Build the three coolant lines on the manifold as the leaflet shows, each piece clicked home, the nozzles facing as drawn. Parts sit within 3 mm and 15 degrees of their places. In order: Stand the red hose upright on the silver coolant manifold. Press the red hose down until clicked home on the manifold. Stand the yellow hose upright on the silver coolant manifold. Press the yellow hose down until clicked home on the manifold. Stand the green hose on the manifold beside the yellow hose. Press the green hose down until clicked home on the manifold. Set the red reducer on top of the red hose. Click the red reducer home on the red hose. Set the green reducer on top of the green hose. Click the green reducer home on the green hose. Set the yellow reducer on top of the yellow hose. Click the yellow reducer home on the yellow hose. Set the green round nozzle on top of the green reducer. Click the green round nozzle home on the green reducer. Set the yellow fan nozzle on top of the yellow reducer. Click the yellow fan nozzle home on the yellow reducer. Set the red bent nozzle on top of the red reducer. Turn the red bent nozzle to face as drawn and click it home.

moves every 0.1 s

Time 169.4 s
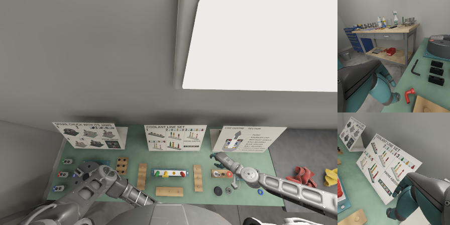C569 R570699242482598490453500588018t515524624i515570625m507543574r490540566e639580203 L447735178469589532571500570009t515470624i515436625m507456575r490459566e422645224 E500569

L493512489508514508500
L496510494506509505500
hold
hold
hold
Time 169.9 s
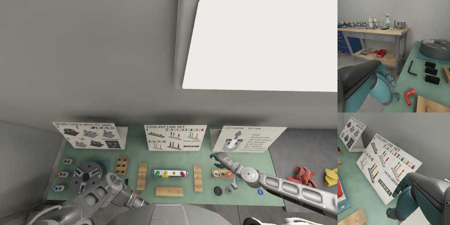C569 R570699242482598490453500588018t515524624i515570625m507543574r490540566e639580203 L446738176467585542578500562009t515470624i515436625m507456575r490459566e429648216 E500569

hold
L493502508
L486505517
L482509523500499500500
L485512520
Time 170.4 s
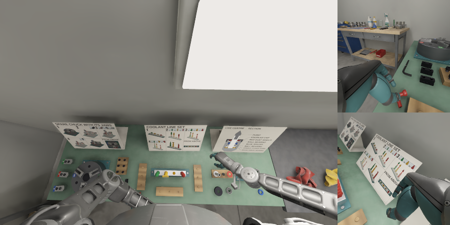C569 R570699242482598490453500588018t515524624i515570625m507543574r490540566e639580203 L440740182467585541578500563009t515470624i515436625m507456575r490459566e425647219 E500569

L489514514500499500500
L493514510
L496514505
L498514502
L500509501
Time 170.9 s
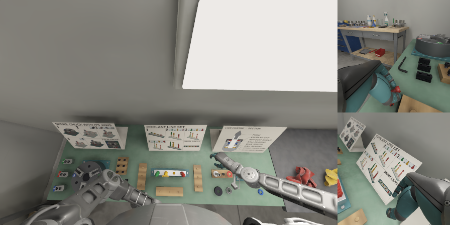C569 R570699242482598490453500588018t515524624i515570625m507543574r490540566e639580203 L438746185466585541577500563009t517470624i516437625m507456575r490459566e426647219 E500569

L500505501
Lt497500500
hold
Lt496501500
L500503501
L501502500t495501500i498498500
L502501500
Lt494500500
Li499498501
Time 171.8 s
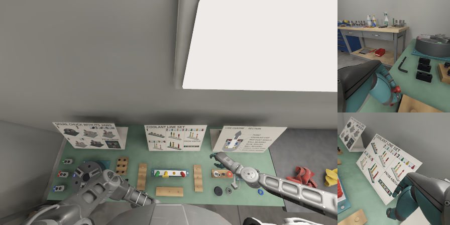C569 R570699242481598490453500588018t515524624i515570625m507543574r490540566e640580203 L438746185466585541577500563009t516470624i515436625m507456575r490459566e426647219 E500569

hold
Lt494501500
Lt497496500i500505500
Lt499496500i501506500
Lt499495500i501507500
Lt499494500i501506500
hold
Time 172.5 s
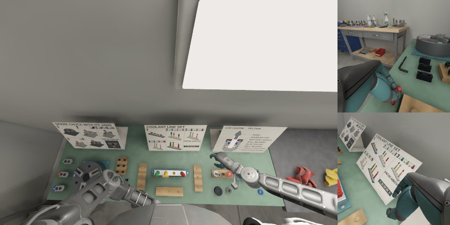C569 R570699242482598490453500588018t515524624i515570625m507543574r490540566e639580203 L438746185466585541577500563002t517466625i516442626m507456575r490459566e426647219 E500569

Lt499493498i501508498m500500499
Lt499487495i502514495m500500497r500500497
Lt499486495i502515494
Lt499488496i502513495m500500497r500500497
Lt500485494i503516493m500500497r500500497
Lt500484494m500500497r500500497
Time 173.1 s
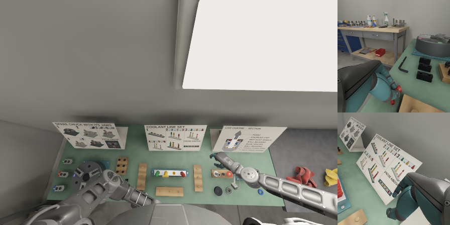C569 R570699242482598490453500588018t515524624i515570625m507543574r490540566e639580203 L438746185466585541577500563000t517464624i516444626m507456571r490459562e426647219 E500569

Li503517493m500500497
Lm500500497r500500497
hold
L503495502498499498500m500500497r500499497e492498503
L508484504495499496500e482495511
L513475508490498492500t501487495i503514494m500500497r500499498e471491519
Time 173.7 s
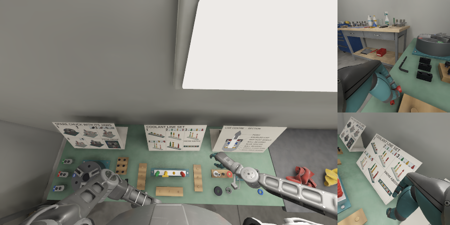C569 R570699242482598490453500588018t515524624i515570625m507543574r490540566e639580203 L439744186468587538577500564000t516464624i516444625m507456566r490459557e423646221 E500569

L517475511484497486500t501492498i502509497m500500497r500499499e465486525
L519478513480495482500t501490497i502511496m500499498
L520481514479493481500t501488496i501512496r500499499
L521483513480492480500t501485495i501514495
L520484512481490480500t501487496i501512496
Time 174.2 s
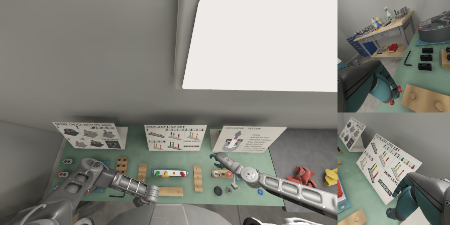C569 R570699242482598490453500588018t515524624i515570625m507543574r490540566e639580203 L450734190494600506571500571000t516464624i516444626m507455563r490457556e406638233 E500569

L519486511482488480500t502486495i503514494
L519487511484487480500t502484494i503516493
L519488511486485480500
L518489510487483480500
L518490510488482480500
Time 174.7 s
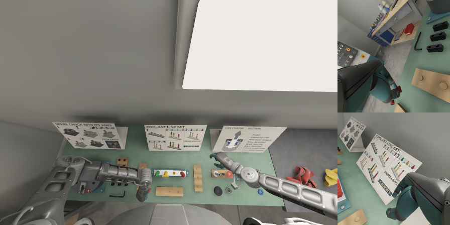C569 R570699242481598490453500588018t515524624i515570625m507543574r490540566e639580203 L461727195529594483552500586000t516464624i516445625m507455563r490457556e391629235 E500569

L518490509490481480500
L518490507493479480500
L517491506495477482500
L517491505496476483500
L518492505498476484500
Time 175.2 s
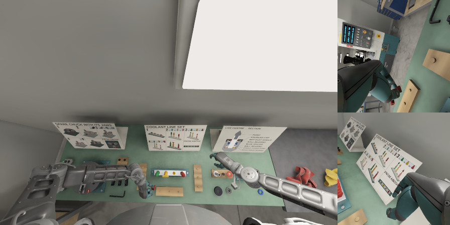C569 R570699242481598490453500588018t515524624i515570625m507543574r490540566e639580203 L471721199563577489517500599000t516464624i516445625m507455563r490457556e381624228 E500569

L517492505499475485500
L517492504501474486500
L518492504502473488500
L519492502503473489500
L520492502503473490500
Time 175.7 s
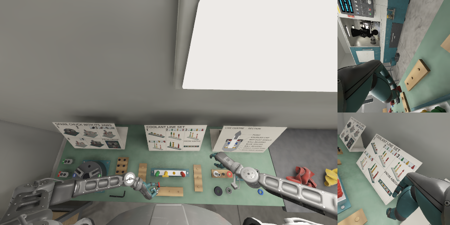C569 R570699242481598490453500588018t515524624i515570625m507543574r490540566e639580203 L481716203577560523472499596000t516464624i516445625m507455563r490457556e375622212 E500569

L520492502504472491500
L521491502504472492500
L522491502504472494500
L523491503504471495500
L524491504504471496500t503483494
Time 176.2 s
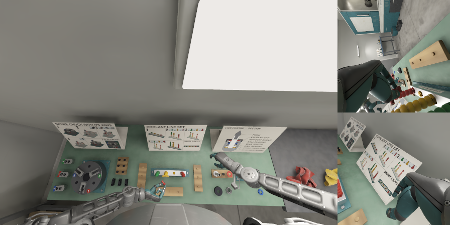C569 R570699242481598490453500588018t515524624i515570625m507543574r490540566e639580203 L490712207563549560431500572000t516464624i516445625m507455563r490457556e381623182 E500569

L525491503504471496500
L525490505504470497500
L526490505504470498500
L527490506504470499500e582482439
L530489509503471499500e583482455
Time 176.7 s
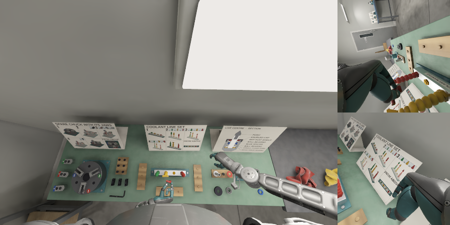C569 R570699242482598490453500588018t515524624i515570625m507543574r490540566e639580203 L500707210527542586405500530000t517464624i516445625m507455563r490457556e412618146 E500569

L533488511502472500500e581482470
L536486513501478500500e565488486
L540485516t501488496i502510496e541499499
L539488516501497500500t501493498i501506498e522509507
L533494514e514513510
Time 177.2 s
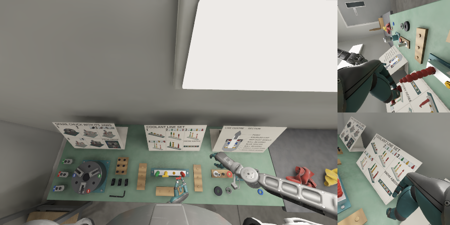C569 R570699242482598490453500588018t515524624i515570625m507543574r490540566e639580203 L517701217500541591400500500000t517464624i516444625m507455563r490457556e439615139 E500569

L523498508r500500501e510510508
L511500504t500493498e504505504
hold
hold
hold
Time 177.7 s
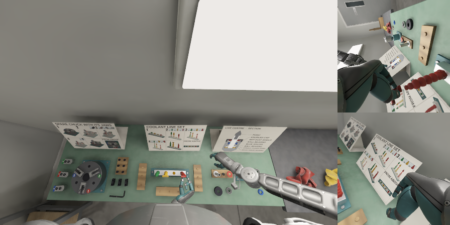C569 R570699242482598490453500588018t515524624i515570625m507543574r490540566e639580203 L523701219500541591400500500000t517464624i516444625m507455563r490457556e442617141 E500569

L498505499501500502500
L496510498502500504500e502502502
L496512498e500505504
L498510499500500502500e498506505
L499506499
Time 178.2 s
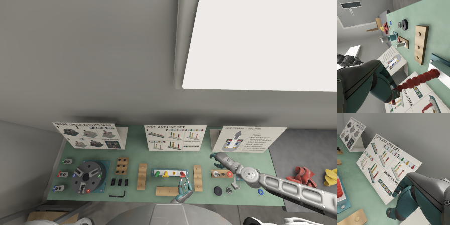C569 R570699242482598490453500588018t515524624i515570625m507543574r490540566e639580203 L522704218499539592400496500000t517464624i516444625m507455563r490457556e442619143 E500569

L500503500
L500501500500500500500
Lt501491497i501509497
Lt502489496i502511496
Lt501494498i501505498
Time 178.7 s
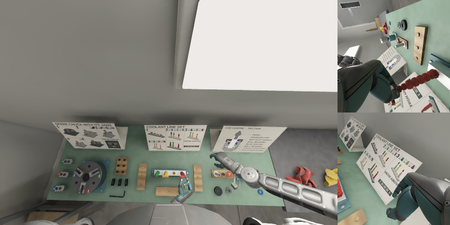C569 R570699242482598490453500588018t515524624i515570625m507543574r490540566e639580203 L522705218499539592400496500000t517464624i516444625m507455563r490457556e442619143 E500569

Lt500501500i500499500
Lt500503500i500498500
Lt500504500i500496500
Lt500508500i499491500m500500502r500501502
Lt499506500i499490500m500499504r500501505
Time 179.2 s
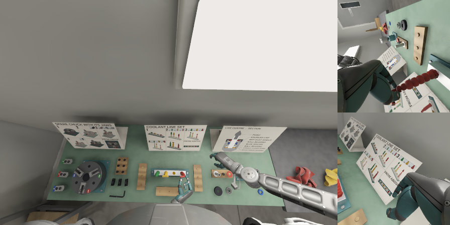C569 R570699242482598490453500588018t515524624i515570625m507543574r490540566e639580203 L522705218499539592400496500007t517469624i516439625m507455563r490457557e442619143 E500569

Li499494500m500500505r500502506
Lt499501500m500503506r500502506
L500498496i500501500m499503505r500501505
L500494487m499501505
L500491483497504500500e484494494
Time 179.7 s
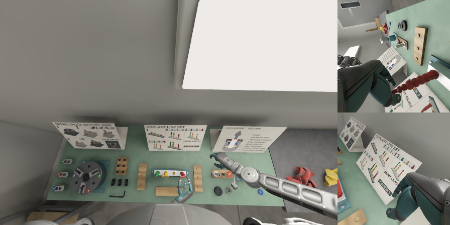C569 R570699242482598490453500588018t515524624i515570625m507543574r490540566e639580203 L522704217499539592400496500013t516473624i515433625m506458571r490460565e442618142 E500569

L499489486492510500500
L497488494488516501500m500499502
L497486497485520502500
L498487500484521503500
L497488503484521504500
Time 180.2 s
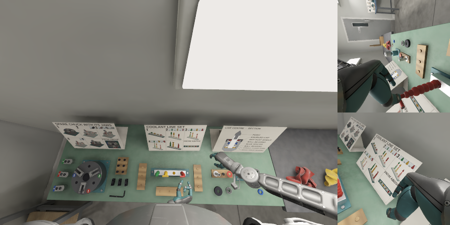C569 R570699242481598490453500588018t515524624i515570625m507543574r490540566e639580203 L522699212520557580404496527013t515473624i515433625m506456574r490459566e423620145 E500569

L498489505484521505500
L498490506484521507500
L499491507485521508500
L500493508485521509500
L500494509486521510500
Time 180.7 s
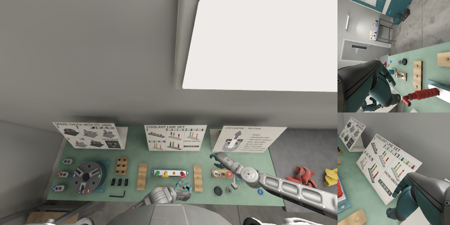C569 R570699242482598490453500588018t515524624i515570625m507543574r490540566e639580203 L522694214536578551420497560013t515473624i515433625m506456574r490459566e409634166 E500569

L500495510487522511500
L501497510488522511500
L502500511489521512500e527522543
L503503510489521513500e533518541
L503505509490521514500e535515541
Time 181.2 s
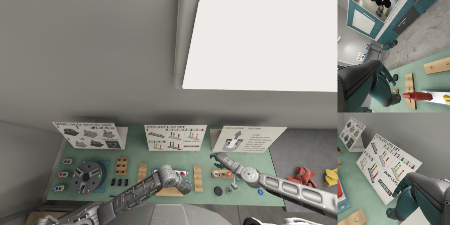C569 R570699242482598490453500588018t515524624i515570625m507543574r490540566e639580203 L522694217532592521448498586013t515473624i515433625m506456574r490459566e419645188 E500569

L502507509492521515500e536511541
L502510507493521516500
L503511504494521516500e535504542
L503513504495521516500e531500549
L501514503497518514500e526497544
